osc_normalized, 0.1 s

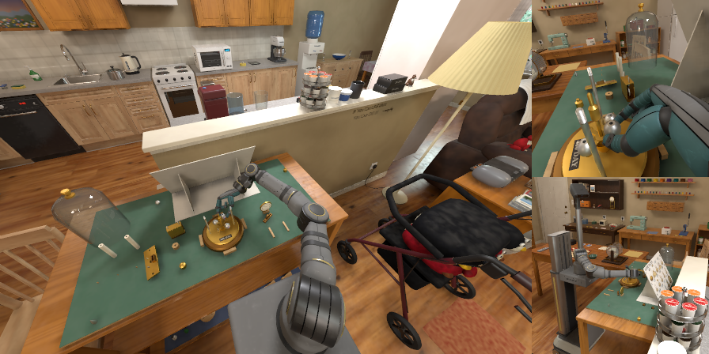R 477 132 102, -70 36 -62, 44 90 2, 9, tips 13 25 104, 13 55 105, 5 38 53. Base. Camera 17 128 708, 68 -27 -68, -37 -93 0

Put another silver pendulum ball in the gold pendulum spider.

[0.002, -0.003, -0.005, 0.000, 0.000, 0.000, 1.00, 0.000, 0.000, 0.000, 0.000, 0.000, 0.000, 0.000, 0.000, 0.000, 0.000, 0.000, 0.000]
